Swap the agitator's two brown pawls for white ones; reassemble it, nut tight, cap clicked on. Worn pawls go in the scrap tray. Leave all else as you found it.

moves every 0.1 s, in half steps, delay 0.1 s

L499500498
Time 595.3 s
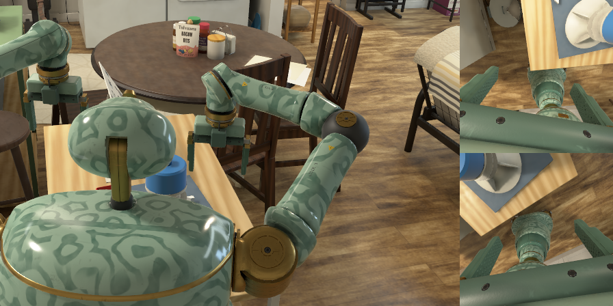C530 R502687543501600500600499496110e563637505 L410670555500600501600500496110e360636506

B500499501
R499498498 B499497503
L502498499 B499495506
B498492509
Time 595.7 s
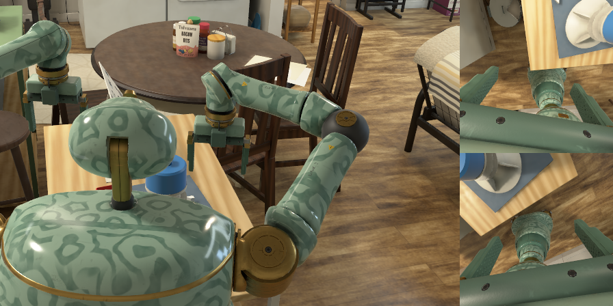C530 R501687543501600499600499497110e564637505 L410670554500600501600500497110e360636505

B498489513
B497486516
B497483518
B496481521
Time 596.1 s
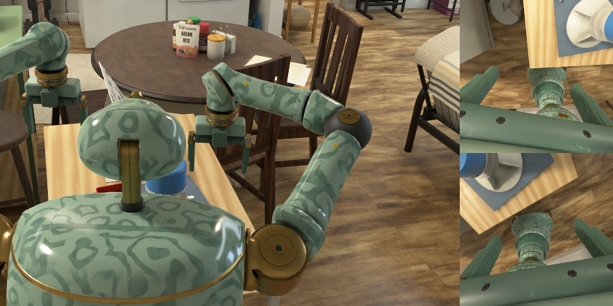C530 R502687543501600500600499501110e565637507 L410670551500600501600500501110e362636501

B496478524
B496476527
B495473530
B495471533
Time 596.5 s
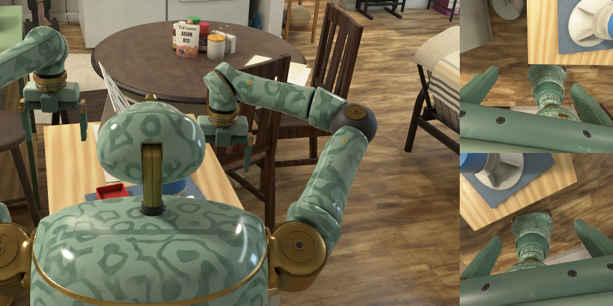C530 R503687544501600500600499509110e569637513 L411670544500600501600500509110e367636491

B494469535
B494466538
B494464540
B493462543
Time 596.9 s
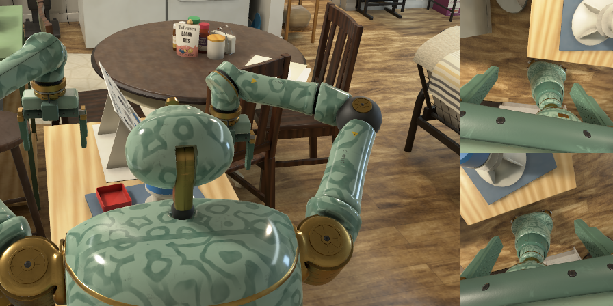C530 R505687545501600500598499520110e574637521 L413670534500600501598500520110e375636477

B493459545
B493457547
B493456549
B492454551
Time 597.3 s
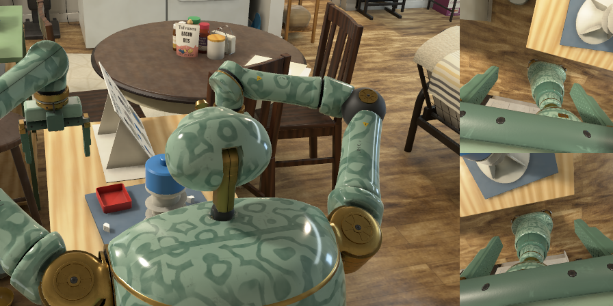C530 R507687546501600500594499534110e578637532 L417670523499600501594500534110e387636461

B492452554
B492451555
B492450556
B492448558
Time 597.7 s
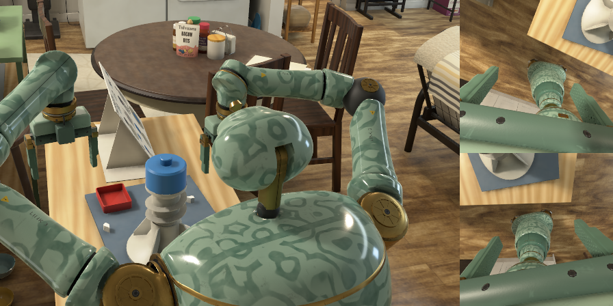C530 R508687548501600500587499549110e581637546 L424670510499600501587500549110e405636445

B492447559
B491445561
B491445561
B492444562
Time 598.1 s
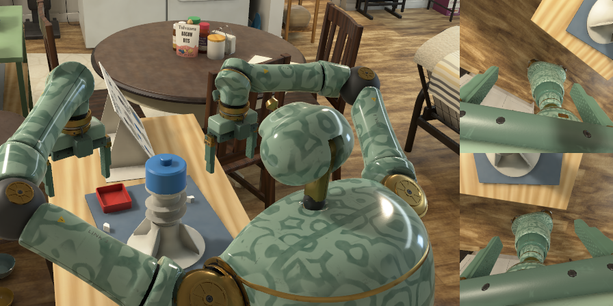C530 R510687551501600500576499564110e582637562 L434670498499600500577500564110e427636430

B492443564
B491442565
B491442564
B491441565
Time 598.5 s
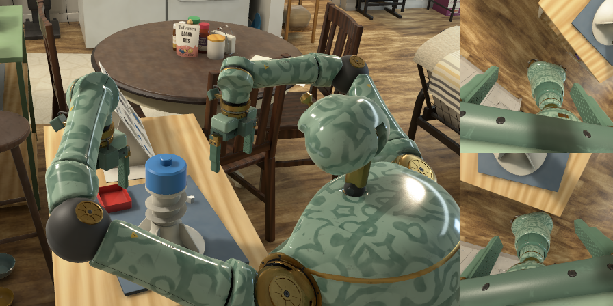C530 R511687554501600500562499578110e579637579 L447670487499600500562500578110e453636419

B491441566
B491441566
B491441565
B491441565
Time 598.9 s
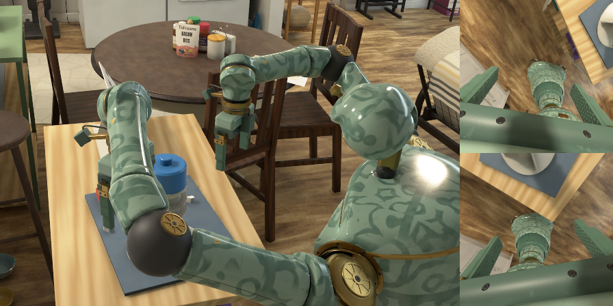C530 R511687557501600500545499589110e573637596 L463670479499600500545500589110e482636414

B491442564
B491443564
R500500500 B492443564
B492443563
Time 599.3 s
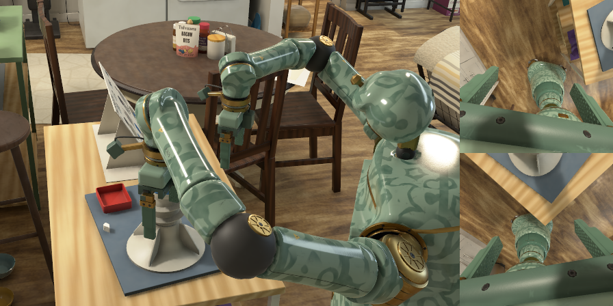C530 R511687561501600500526499597110e564637611 L479670474499600500526500596110e512636414

B491444562
B491445561
B492446560
B492448559
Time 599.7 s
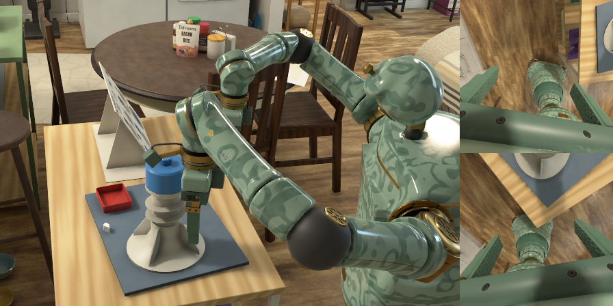C530 R510687564500600501507499600110e552637623 L496670473499600500507500600110e539636420

B492449557
B492450555
B492452554
B492453552
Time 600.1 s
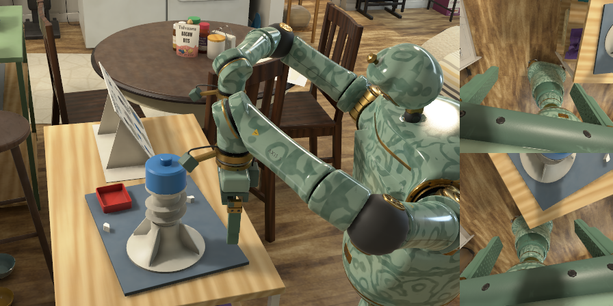C530 R509687566500600501490499599110e540637632 L510670474499600500490500599110e563636430

B492455550
B493457548
B493459546
B493461543
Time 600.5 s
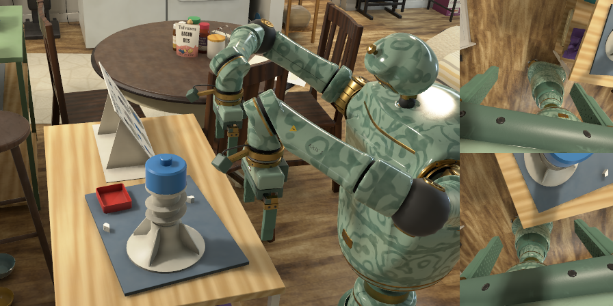C530 R508687569500600501474499597110e527637638 L523670477499600499474500597110e582636442

B494463541
B494466539
B494468536
B495470533
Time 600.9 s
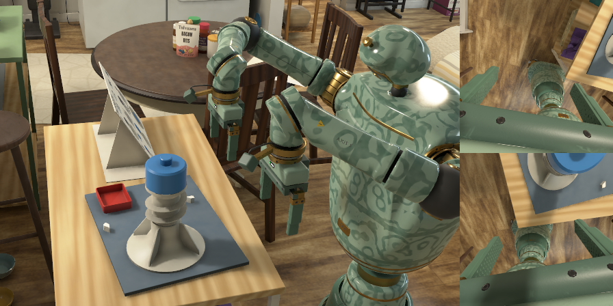C530 R506687570500600501462499593110e517637642 L533670482499600499462500593110e596636454

B495472531
B495475528
B496477525
B496480523
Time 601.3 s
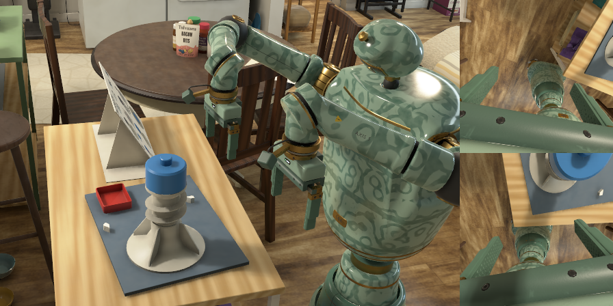C530 R505687571500600501454499589110e508637644 L540670486500600499454500589110e606636465

B497483520
B497486516
B497488513
B498490510
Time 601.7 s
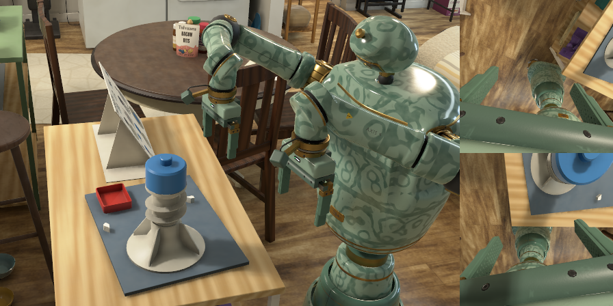C530 R504687571500600501449499586110e503637644 L544670488500600499449500586110e612636472

B499493507
B499496504
hold
hold
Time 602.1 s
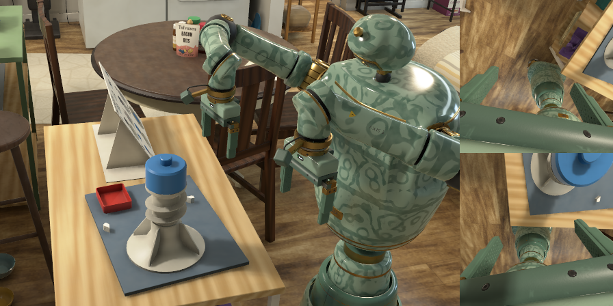C530 R504687572500600501447499585110e501637645 L545670489500600499447500585110e613636475

hold
hold
R500502500 L500502500
R500514500e497512499 L500514500e503500503
R500530500e493528498 L500530500e503508503
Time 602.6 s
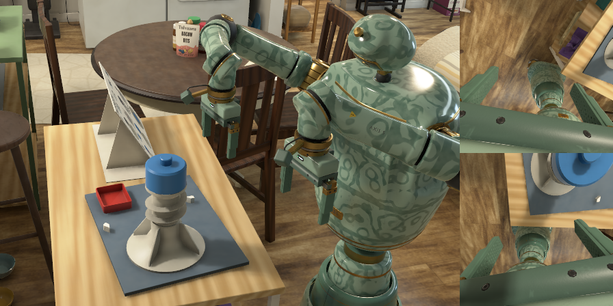C530 R504687572500600501447499585110e501637645 L545670489500600499447500585110e613636475

R498544501e489540499 L497544499e502520499
R497552499e487544498 L497550499e503526497
R500546500e489542497 L500544500e501528496
R503534501e491536499 L503534501e501528496
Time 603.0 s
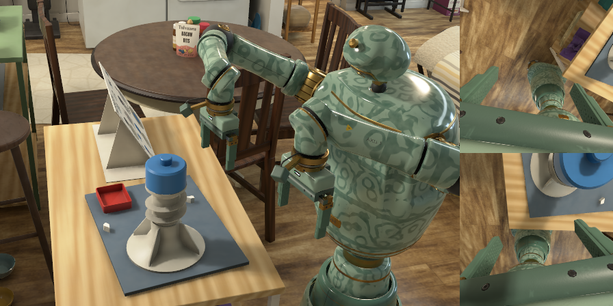C530 R503697572500600501447499585110e499645644 L545680489500600499447501585110e614640475

R503530501e491536499 L503532503e501526497
R503524501e491534499 L503524503e502524499
R503510503e496520501 Le503510503
L504498501
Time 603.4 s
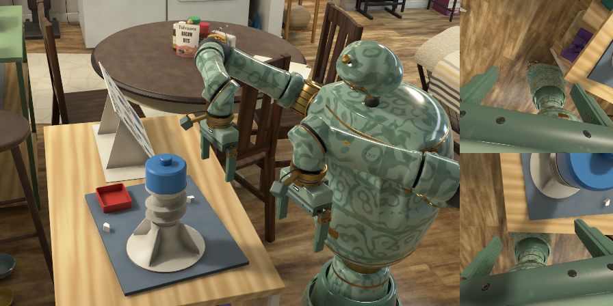C530 R503704572500600501447499585110e497654644 L545687489499600499447500585110e615646474

R504496501
hold
hold
R498502501 L498502501
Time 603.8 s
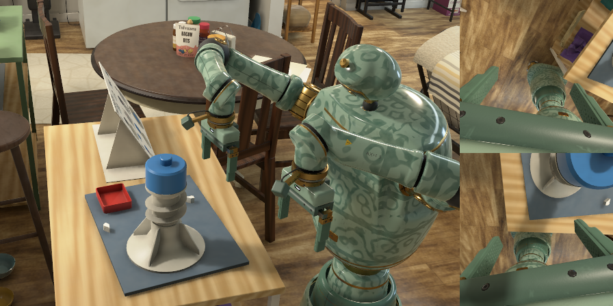C530 R504704572500600501447499585110e497654644 L546687489499600499447500585110e615646475

R500510500e496512499 L498510501e497506499
R500526500e491528499 L500526500e497520497
R498538501e489538497 L499538498e498530494
R498536501e489538497 L499536498e499530496
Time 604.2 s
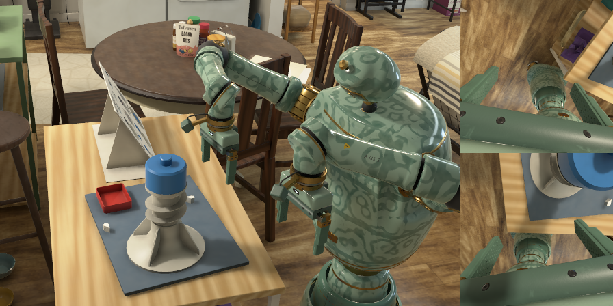C530 R504707572500600501447499585110e496657644 L545690489500600499447501585110e615648474

R503520501e491526499 L503520503e501520497
R505504503 L506504504e503504501
Le504498501
L503498501
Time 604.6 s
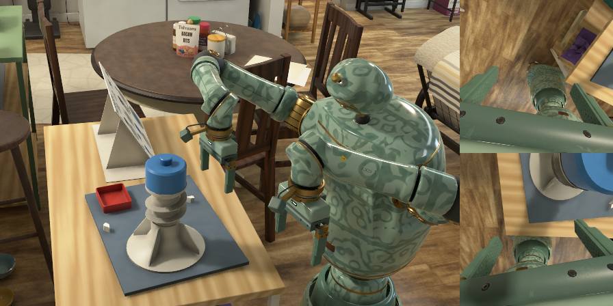C530 R504712572500600501447499585110e494663644 L545695489500600499447500585110e615652474

hold
hold
R499466503500508500460 L482520523503504501460
R489432506500518500460 L465542547505510503460
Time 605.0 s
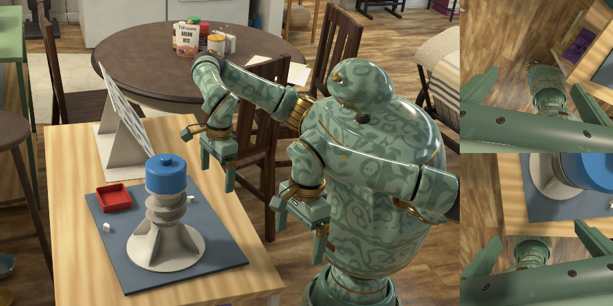C530 R504712572500600501447499585110e494663644 L545695489500600499447500585110e615652474

R459424517500524500460 L451558562506518506460
R428432529500526500476 L441568571509524510460
R407458538500528500500 L436572577511526509460
R396484542500528500500 L435572580514528510468
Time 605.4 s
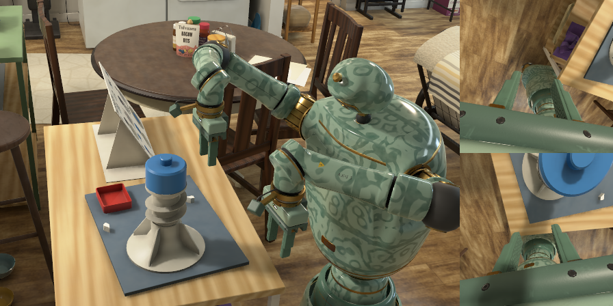C530 R495697575500600501462499593046e498656647 L535707502496600504459494591032e604657473

R403500539500528500500 L437570579512528513500
R421508534501526502500 L437570579511528513500
R447520523501518502500 L437570579511526515500
R470528512501508502500 L436570577511526515500
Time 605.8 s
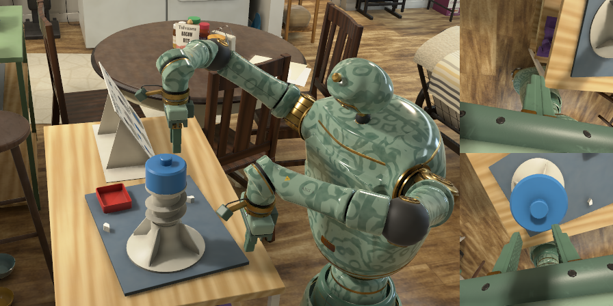C530 R474695583501600500483500598046e498657651 L521723519491599514480484597000e589668476

R487522504 L436570577511528515500
L437570579509528516500
L439572578510526518500
R503498501 L436570577510526518500
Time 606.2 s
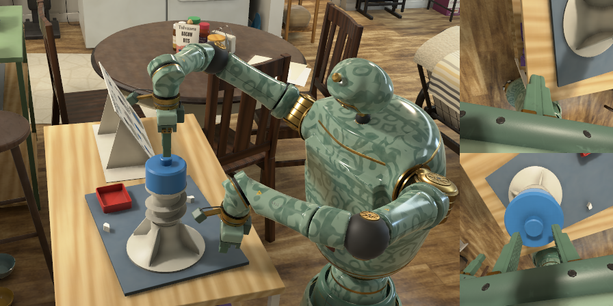C530 R470699585500600500486500599046e496659651 L506739536485596524502476597000e575683482

L436570577508526518500
L440568574508524518500
L447562565505518517500e466556553
L458556553504512513500e474544550
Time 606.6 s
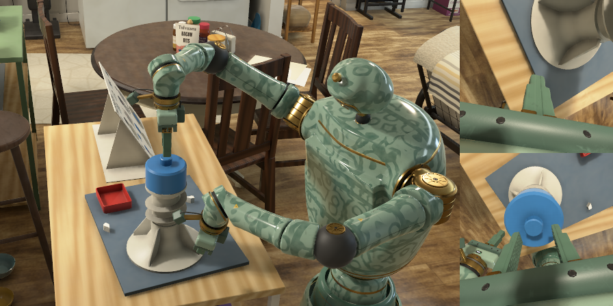C530 R470699585500600500486500599046e496659651 L492755552480592534524471593000e564699493

L472548536502506508500
L485538524
L493522511
hold
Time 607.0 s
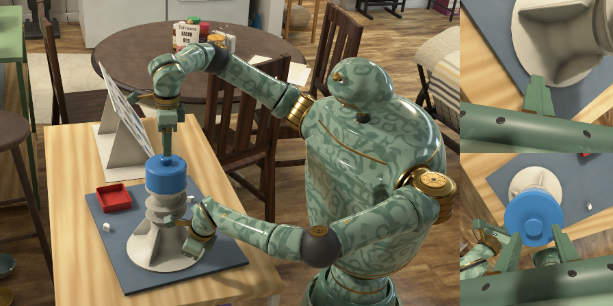C530 R470699585500600500486500599046e496659651 L486766561477590537531471590000e559707503

hold
hold
hold
R499504496 L490512503
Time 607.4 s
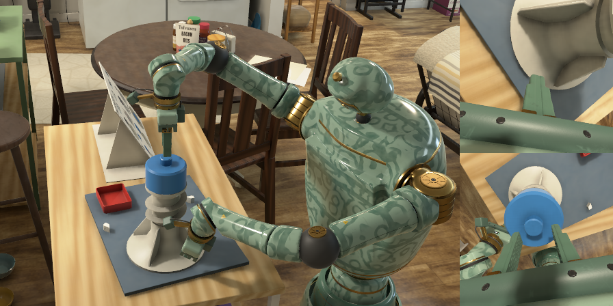C530 R470699585500600500486500599046e496659651 L485766561476590537531471591000e559707503

R498512492 L482524508
R498528494 L483530512
R502538499 L490530514
R503532501 L495524510
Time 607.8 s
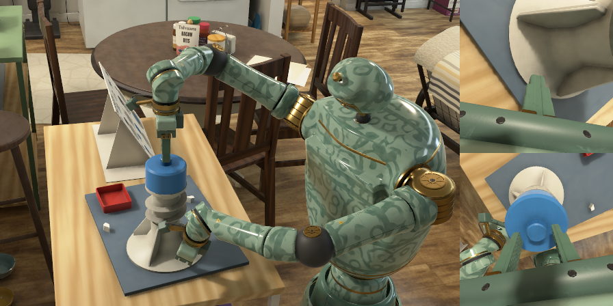C530 R470704584500600500486500599046e495661651 L482772563477590537531471590000e558711508

R503518501 L498518507
R502506499 L499516503
L501514502
L501516502
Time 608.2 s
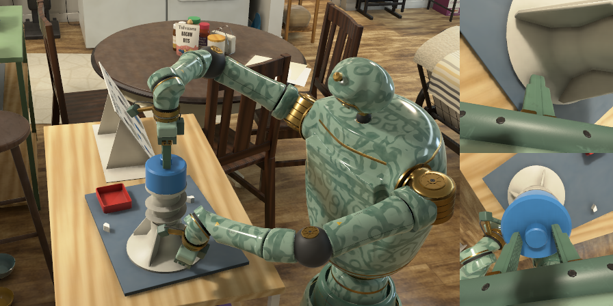C530 R470707584500600500486500599046e494663652 L481775564476590537531471590000e557713510

R498502501
hold
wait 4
R496500501
hold
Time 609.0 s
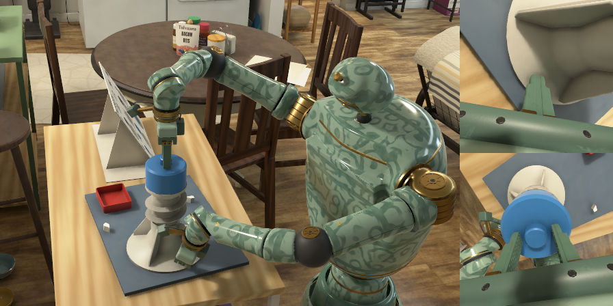C530 R470708584500600500486500599046e494663652 L481775564476590537531471591000e557713510

hold
hold
R498500501500500500475
hold
hold
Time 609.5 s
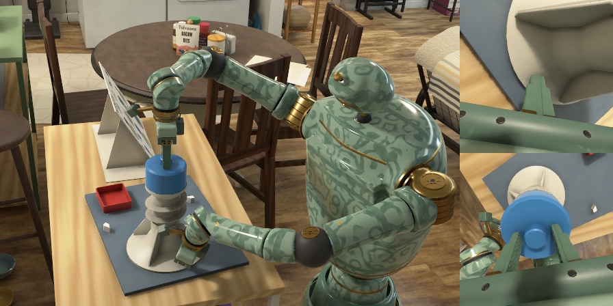C530 R470708584500600500486500599034e494663652 L481775564476590537531471591000e557713510

hold
R498498501 L501518502
R498494501
R498488501 L501520502
R498484501
R498478501
R498472501
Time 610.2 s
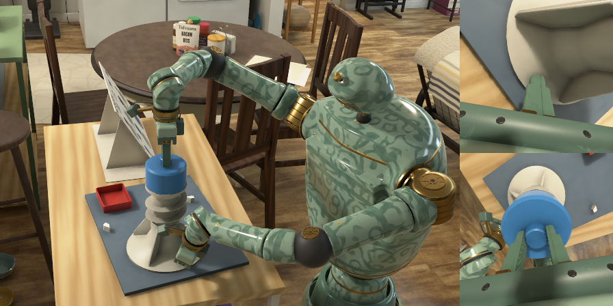C530 R470707584500600500486500599030e494663652 L481775564476590537531471590000e557713510

R500476500
R498470501
R498460501
R498452501
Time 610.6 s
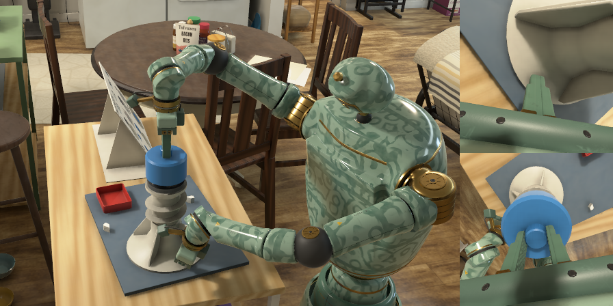C530 R470700584500600500486500599030e496660651 L481775564476590537531471591000e557713510

R497462499
R497482499
hold
hold
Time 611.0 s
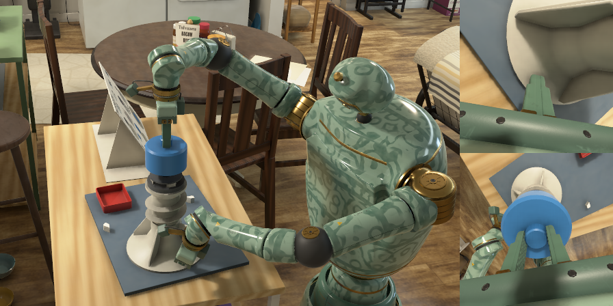C530 R470693584500600500486500599030e498656649 L481775564476590537531471591000e557713510

R498500501
hold
R494492514500504500500 L501518502
R489476537500512500500 L501516502
R483474566500532500500 L501514502
R476488596500562500500 L501510502
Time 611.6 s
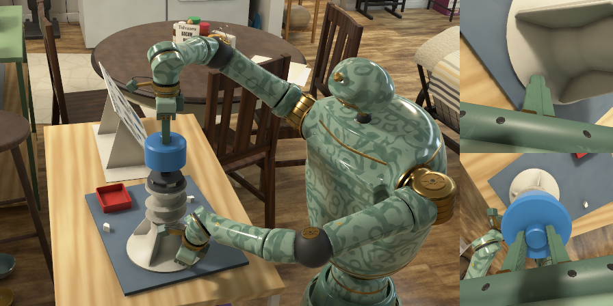C530 R469691587500600500490500600030e499655651 L481775564476590537531471590000e557713510

R473512612502586499500
R473532614501600497500
R477556604500606500500
R481578590502606499500
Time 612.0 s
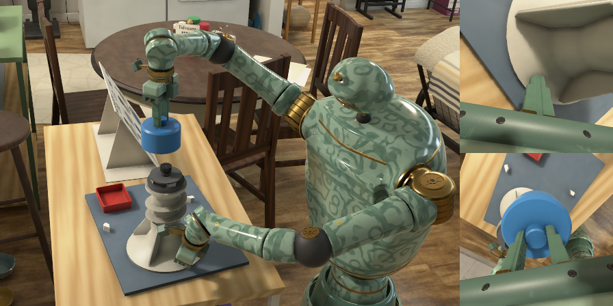C530 R463692610500600500549500587030e501659669 L481775564476590537531471591000e557713510

R483594577502606499500
R485600566502606499500
R486604561500606500500
R487606559501606502500
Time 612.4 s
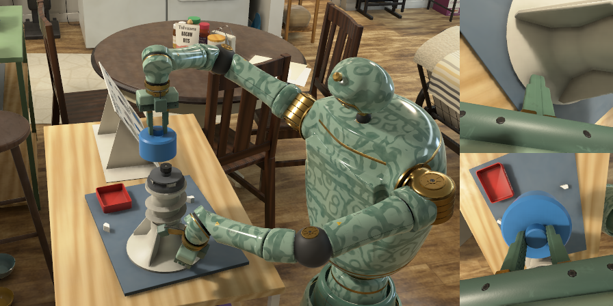C530 R459712628500600501597499523030e503674684 L481775564476590537531471591000e557713510

R487606559501608502500
R487604559500608500500
R488602561502604499500
R487600559503600501500
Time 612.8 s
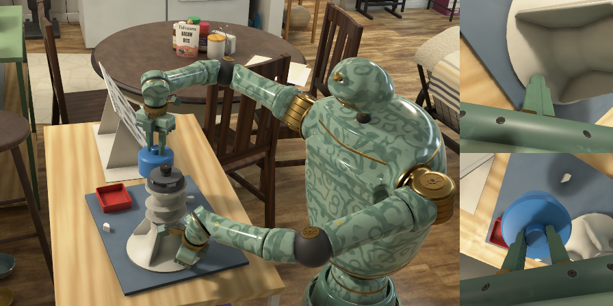C530 R456736641501600500583500445030e507688693 L481775564476590537531471591000e557713510

R490594547501580502500
R493582532501552502500
R497564516501526502500
R500546506
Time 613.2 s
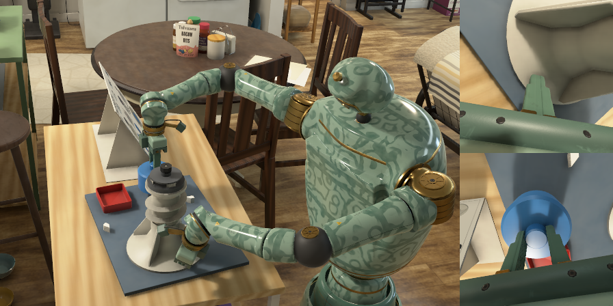C530 R454757651500600501538501407030e510694696 L481775564476590537531471591000e557713510

R499526503
R498510501500500500500
hold
hold
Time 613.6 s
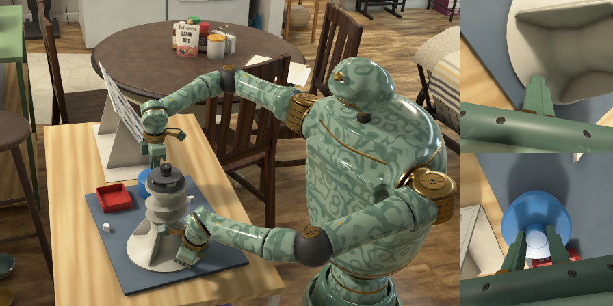C530 R454763652500600500534500406030e510695696 L481775564476590537531471591000e557713511

R498502501500500500500
hold
hold
hold
R500500500500500500500
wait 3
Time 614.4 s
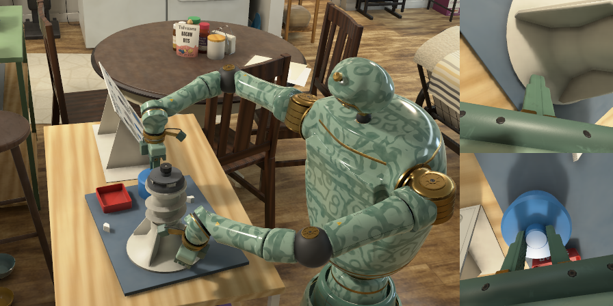C530 R454763652500600500533500406030e511695697 L481775564476590537531471591000e557713510

R498500501500500500510
hold
hold
hold
R501494497
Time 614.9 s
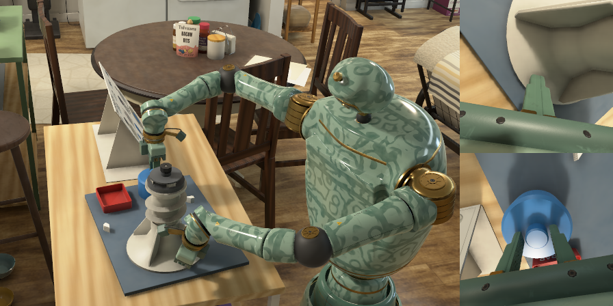C530 R453763653500600500533500406040e511695697 L481775564476590537531471591000e557713510

R501466496502500499500
R501434489502508499500
R504406473500532500500
R508390460500558500500
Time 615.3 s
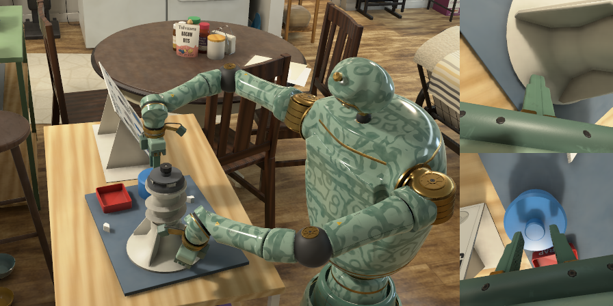C530 R454755651500600501531501405040e511694697 L481775564476590537531471591000e557713510

R508386453500580500500
R509388449499594498500
R511390442499600498500
R512396433500600500500e468454453
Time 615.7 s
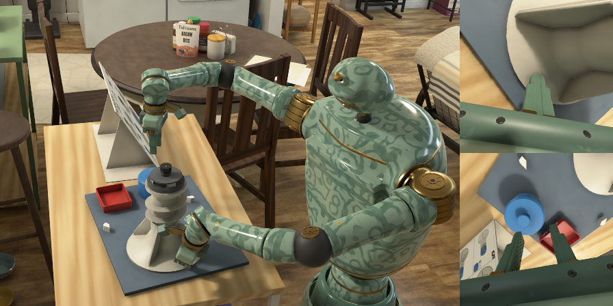C530 R456730642500600500475500403040e507688693 L481775564476590537531471591000e557713510

R516410419502600499500e470452445
R521428403500600500500
R524450390500600500500
R524466385500600500500
